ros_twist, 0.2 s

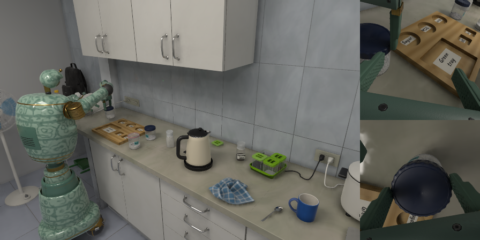R 593 -83 131, -1 0 -100, 99 17 -1, 85. L 482 -29 155, 16 -91 -38, -98 -17 0, 100. Base. Camera -1082 -1510 818, 85 36 -37, 38 -92 -3

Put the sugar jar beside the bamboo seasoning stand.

right_twist: {linear: {x: -0.002, y: 0.011, z: -0.066}, angular: {x: 0.15, y: 0.22, z: 0.00}}
right_gripper: {position: 0.075}
left_twist: {linear: {x: 0.000, y: 0.000, z: 0.000}, angular: {x: 0.00, y: 0.00, z: 0.00}}
left_gripper: {position: 0.100}
cmd_vel: {linear: {x: 0.000, y: 0.000}, angular: {z: 0.00}}
